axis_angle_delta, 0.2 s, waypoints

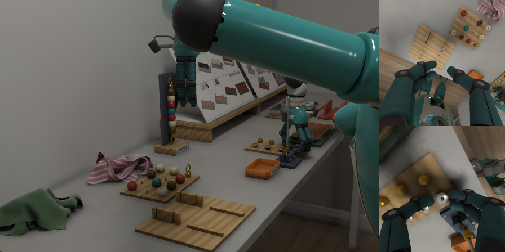R 385 -318 15, -1 1 -100, -83 55 1, 26, tips 0 -22 129, 12 21 130, -12 21 130. L 486 152 272, 0 0 -100, 42 -91 0, 20, tips 0 19 145, 12 -18 146, -12 -18 147. Base. Camera -17 1016 484, 49 -83 -27, -87 -50 -3

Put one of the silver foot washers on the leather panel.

right position: 0.0 0.0 0.0; gripper: 1.9; thumb: 0.0 0.3 0.0; index: 0.0 -0.5 0.0; middle: 0.0 -0.5 0.0
left position: 0.0 0.0 0.0; gripper: 2.0; thumb: 0.0 0.0 0.1; index: 0.0 0.0 0.0; middle: 0.0 -0.1 0.0
